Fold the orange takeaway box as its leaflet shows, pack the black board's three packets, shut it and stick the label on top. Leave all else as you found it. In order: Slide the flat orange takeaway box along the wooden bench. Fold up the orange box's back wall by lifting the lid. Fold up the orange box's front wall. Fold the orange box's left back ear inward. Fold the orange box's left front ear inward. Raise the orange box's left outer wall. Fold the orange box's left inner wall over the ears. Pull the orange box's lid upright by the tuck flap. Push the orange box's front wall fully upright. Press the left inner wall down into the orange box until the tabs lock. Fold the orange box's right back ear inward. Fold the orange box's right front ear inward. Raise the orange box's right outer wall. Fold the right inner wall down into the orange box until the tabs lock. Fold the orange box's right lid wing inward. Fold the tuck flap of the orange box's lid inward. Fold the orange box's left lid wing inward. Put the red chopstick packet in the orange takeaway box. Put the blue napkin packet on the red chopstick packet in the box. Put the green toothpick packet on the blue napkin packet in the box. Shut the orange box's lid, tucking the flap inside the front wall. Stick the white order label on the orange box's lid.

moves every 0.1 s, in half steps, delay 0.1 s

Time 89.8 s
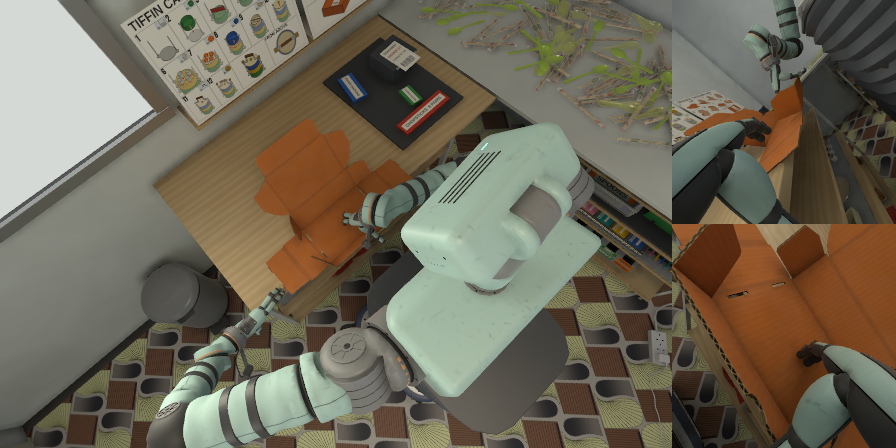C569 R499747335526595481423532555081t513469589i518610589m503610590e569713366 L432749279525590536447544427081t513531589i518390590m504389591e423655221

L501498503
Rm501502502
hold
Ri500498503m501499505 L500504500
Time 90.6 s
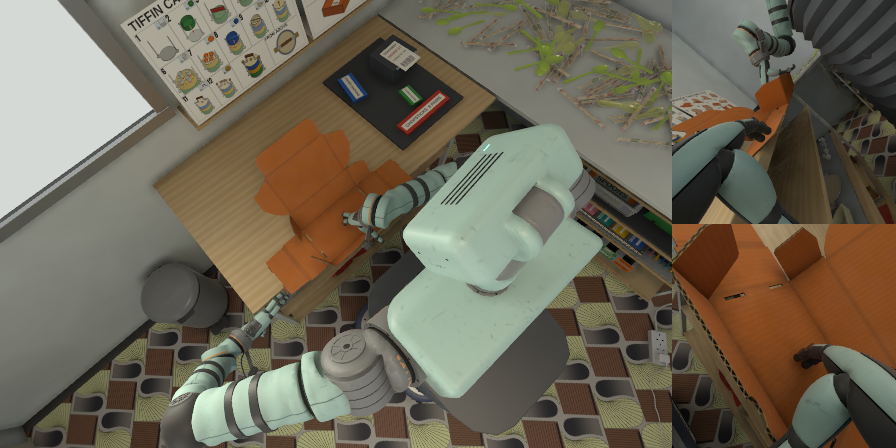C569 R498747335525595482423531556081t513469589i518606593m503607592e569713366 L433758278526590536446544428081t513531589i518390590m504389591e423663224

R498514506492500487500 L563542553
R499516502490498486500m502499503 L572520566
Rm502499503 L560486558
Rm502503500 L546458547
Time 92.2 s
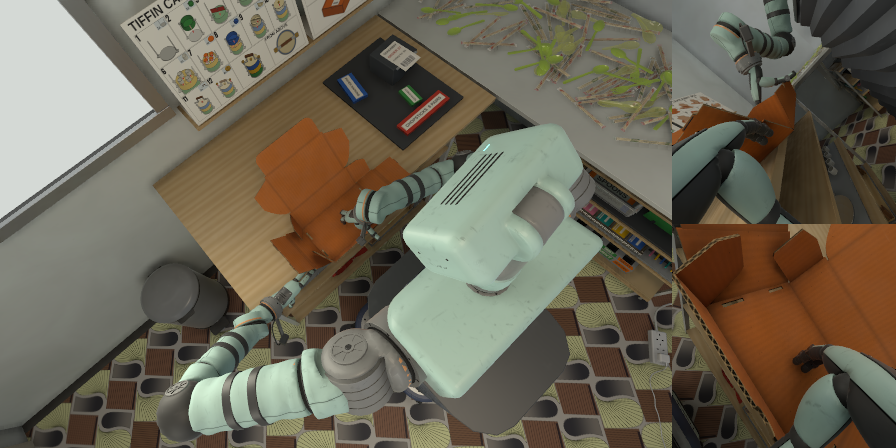C569 R496746337528594480424535555081t513470590i516601595m501602594e567712366 L454751298525591534445542428081t513527593i518395594m504396596e422662229

R496512507488498485500 L494470549501508498500t500493504i500513508m499512507
R494514506490498486500 L489472553502510497500t500496503i500512507m499512505
R493514507490498486500t500502502 L491468554502508497500t500496502i500511505m499511502e492482549
R497514505491500485500 L495468552504508498500t500495503i500512503m500507501
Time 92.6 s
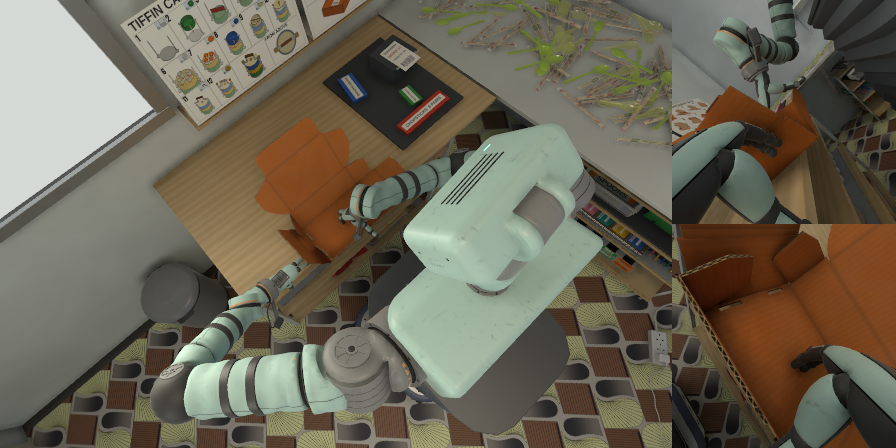C569 R494745338532592477424539553081t512472591i515596598m503602595e565711367 L453745308528590533441543431081t513518600i518409604m504413605e420658236

R498514503491500485500i502503500 L495466547505508496500t500493503i500503501m500504500
Ri502503500 L499466542507508493500t500493503i500504500
Rm501504500 L500468540511506490500t500489503
Rt500502502 L503472540513504487500t500498501i500500499m500501500
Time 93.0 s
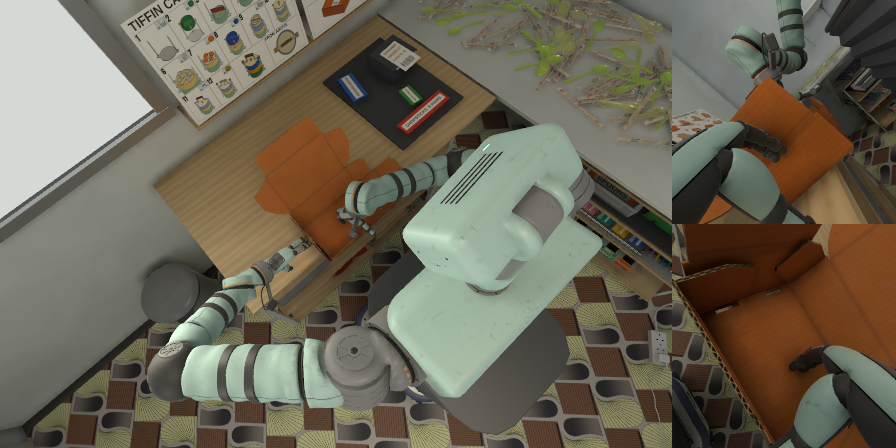C569 R493745338534591475426542552081t513472592i515593599m503601595e563710368 L453737318534587535439549437078t513510603i518419606m504420605e419654244

L505480539513504487500t500490503i500506501m500503500
Ri502504500 L506488538512504489500t500485503i500508501m500505500
Rt500502501m500503500 L508496536509504489500
Rt500502501i503503500 L507502533507502493500t500491501i500501500m500501500
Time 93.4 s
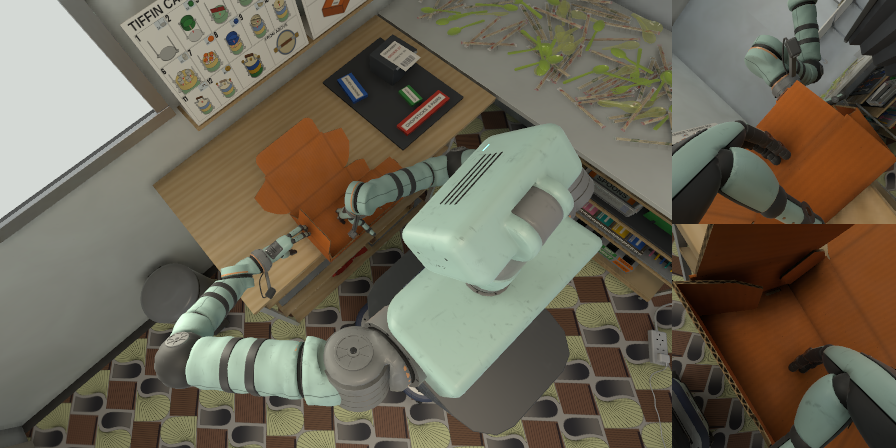C569 R493744338534591475426542552081t513474593i515592600m503601596e563710368 L454733326543580542442560445058t513498606i518430607m504425605e419658249

Rm500502501 L506508530506502494500t500507498i500486498m499492500
Ri503503500 L506512523506504494500i499482498m499490500
L505514515506504494500i499481497m499490500
L505512508503502495500i499486497m500493500
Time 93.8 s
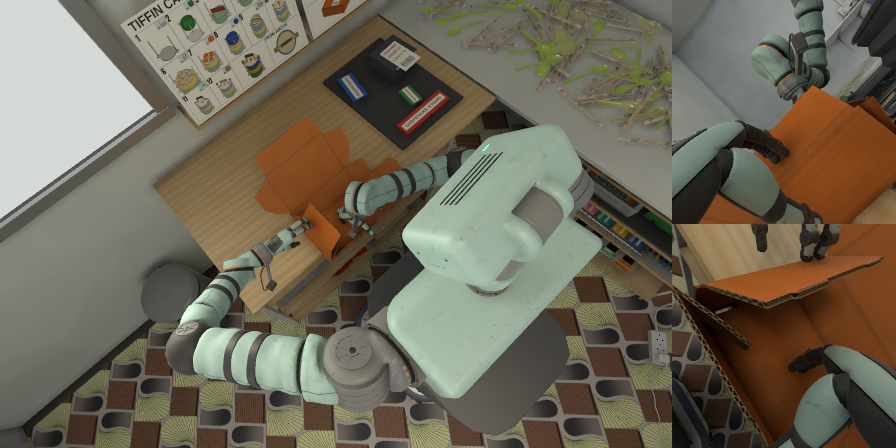C569 R493744338534591476426542552081t513474593i515592600m503601596e563710368 L455735331549575545444566450067t513500605i518420606m504421605e420663254

Rt500503502 L506510506501500498500i500499499
L504508505i500505501m499495500
hold
Rt500503502i503501501m501500502 Li500504501
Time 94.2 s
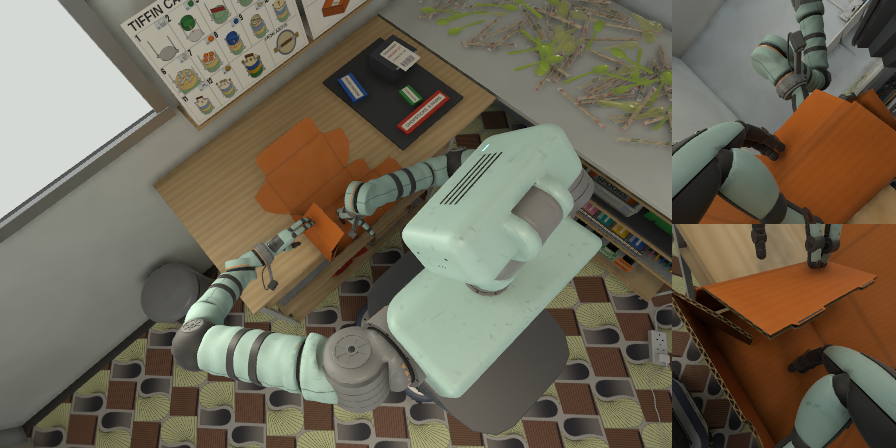C569 R493744339534591476426542552081t513477596i515592601m503600597e563710368 L455736332551573546445568452074t513502605i517416604m504416605e421666255

Rt500503502i503500501m500499502 Lm500500501
R508518498i502500501
R512516496491500485500t499501500i502503499m500501501 L502504501m500501501
R515516491488500482500t498498499i503508496m500502500e495504492 L502506501m500502500
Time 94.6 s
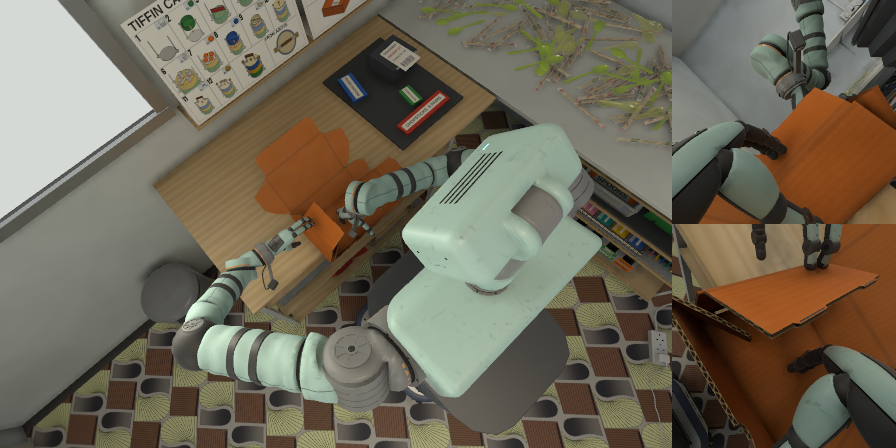C569 R493744339534591475426542552081t513479597i515592601m503601597e563710368 L455736332551573546445568452073t513502605i517419605m504415605e421666255

R519516489488500482500t498496498i502510494m500503500e498506492 L502506501m499504500
R521516490488498482500t500496497i503510494 L502506501m499506500
R515514491488498482500t501497498i503508495 Lm499507501
R510514495489500483500m500495505 Lm500507501
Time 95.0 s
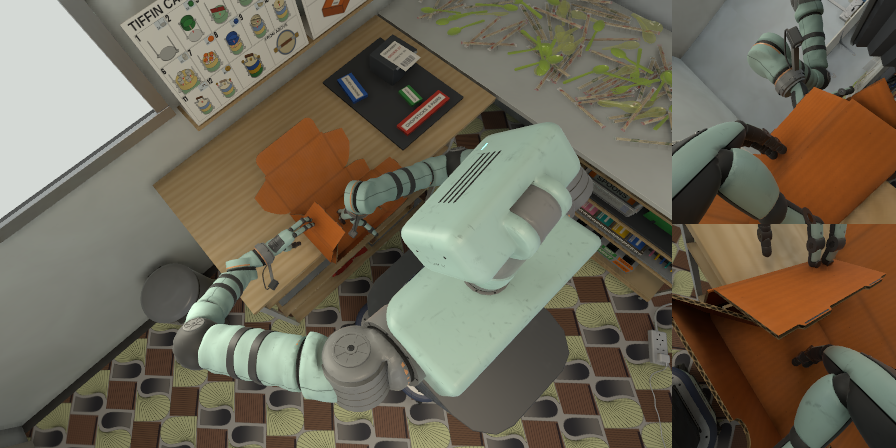C569 R495744337539588473428547551081t512475595i517602596m504610591e562710367 L455737332551573546445569452073t513502605i517419605m503414605e421667256

Ri501502499m500493507 Lm500508501
Ri500499501m500491508 Lm500508501
Rm500490508 Lm500508501
R509516497489500488500m500489509 Lm500508501
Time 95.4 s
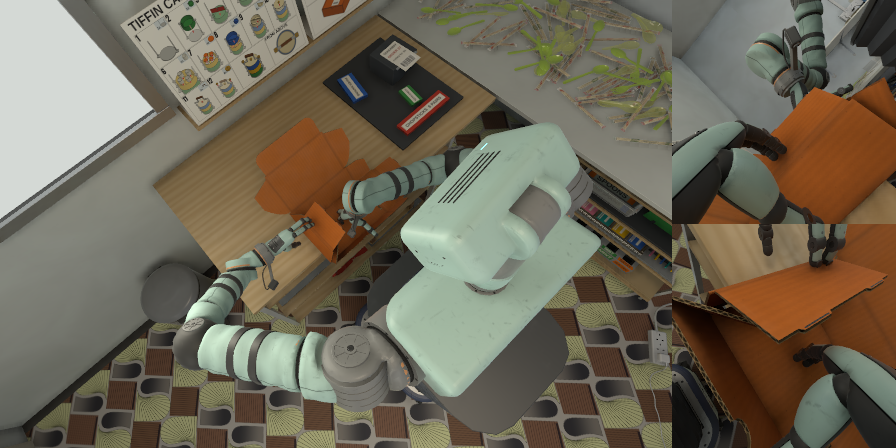C569 R495743337540588473429548551081t513474594i518605594m503610592e561709368 L455737332551573546446569452072t513502605i517419605m503417605e421667256

Rm500488509 Lm500508500
Rm500487509 Lm500508500
R512516496i500497502m500492506
R513504494t500505504i500492506m500490507
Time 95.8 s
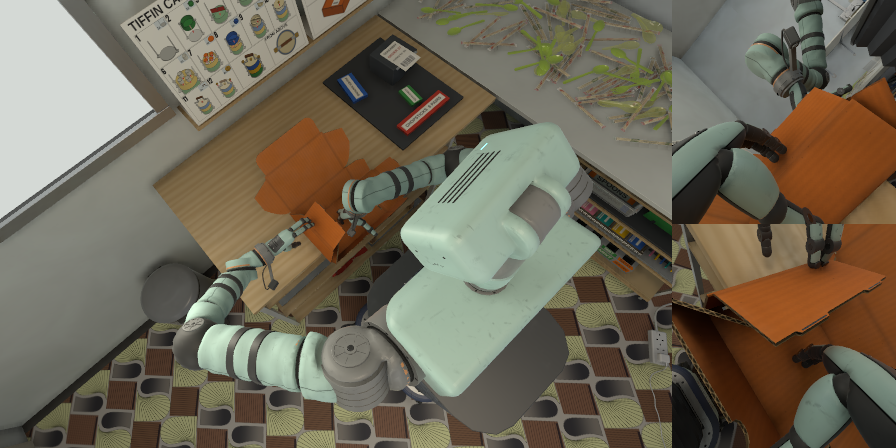C569 R495743337540587472429548550081t513474594i518604595m503609593e561709368 L455737332551573546446569452071t513502605i517419605m503419605e421667256

R513490494492500490500t500510506i500488508m500486509 Lm501506501
R515482495505498508500t500510506i500487508m500484510
R516476494520496532500t500507504i500485506m500486507
R521474490528496545500t500504502i500492503m500488504
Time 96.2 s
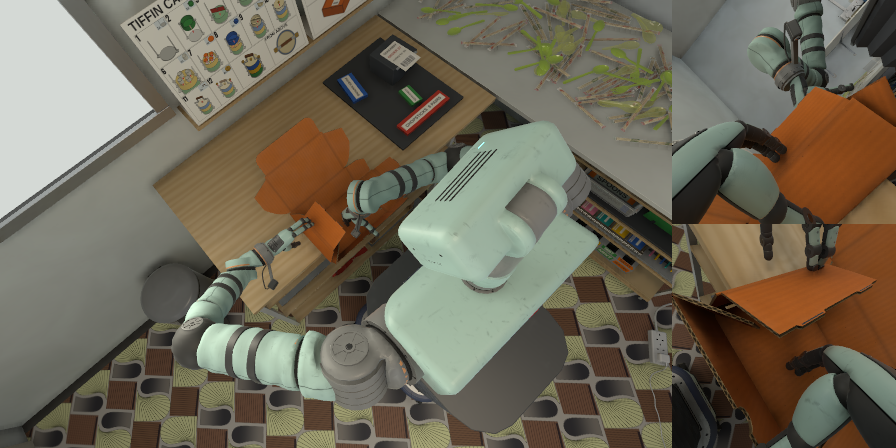C569 R497741337535591476425542551081t513483600i518592603m503596602e563709369 L455737332551573546446569452070t513502605i517419605m504420605e421667255

R519476489530496549500t500503501m500488502
R515478488530496549500t500506503i500497500m500497501 Lm500504500
R512480486529496550500t500507503m500496500 Lm500502500
R508482484529494550500t500503501i500499500m500499500e531490518
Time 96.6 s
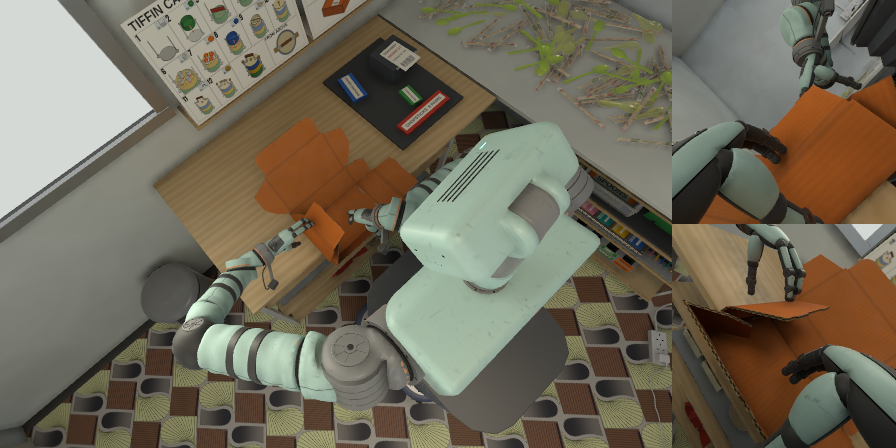C569 R499736335499600500416499554081t513489603i518584605m503585605e574712368 L455737332551573546446568452069t513502605i517419605m504422605e421667255

R506482483529492550500t500506501i499495501m500495500e520486520 Lm500501500
R505482482528492552500t500502500i500499500m500499500e512488518 Lm500501500
R504484483528494552500t500505501m500499500e506492513
R500484481528494552500e497496505 Lm500501500
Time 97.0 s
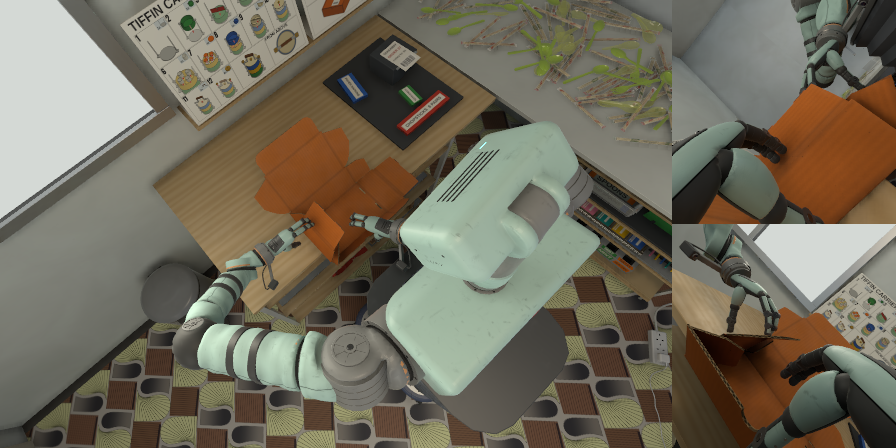C569 R499732331460589521422455544075t513493604i518580606m503582605e579711371 L455737332551573546445568451070t513502605i517419605m504421605e421667255

R494486477527492551500e486500496 L503500499500500500500m500498500
R473492461521494538500t500503501i500497501m500498500e465512477 Lm500497500
R450498448512496522500t500510501i499492501m500496500e445522457
R441508452498498496500t500500499i500501500m500501500e446520455
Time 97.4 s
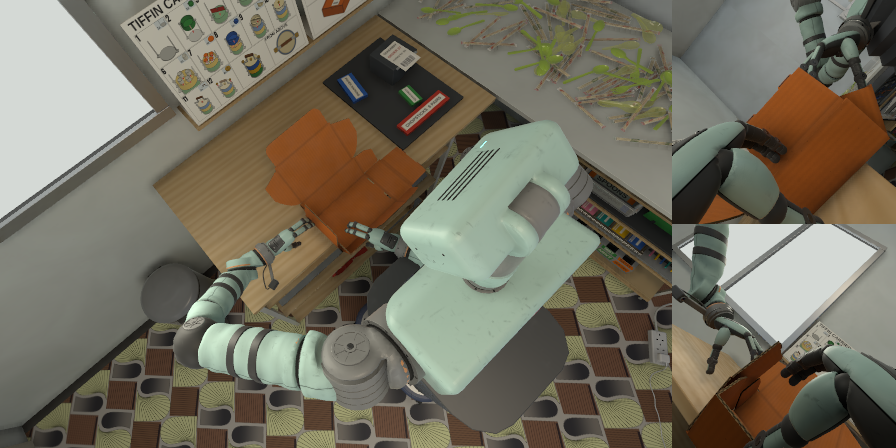C569 R493729325434567533440426530071t513497605i518580606m504581605e575712369 L455738332551573546445568451070t513502605i517420605m504420605e421667256

R445516464487500472500m500502500e453514462
R466512483485500471500
R488506497488498478500i502503499
R498502503490498482500i502501500 Li501498500m500498500
